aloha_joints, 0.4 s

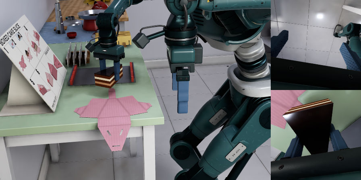R joints 89 18 -101 94 -91 79 16, 443 -29 66, 0 0 -100, 86 -51 0, 49. L joints 52 121 -50 112 109 -89 -2, 242 534 228, 0 0 -100, 0 -100 0, 110. Torso joints 323. Base. Camera 321 1264 555, 2 -92 -39, -100 -1 -4
[0.912, 2.108, -0.878, 1.959, 1.904, -1.546, -0.039, 1.00, 1.561, 0.322, -1.759, 1.636, -1.590, 1.383, 0.286, 0.45, 0.323, 0.000, 0.000, 0.000]

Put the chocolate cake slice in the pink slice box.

[0.912, 2.108, -0.878, 1.959, 1.904, -1.545, -0.040, 1.00, 1.531, 0.081, -1.744, 1.465, -1.591, 1.387, -0.114, 0.43, 0.323, 0.000, 0.000, 0.000]
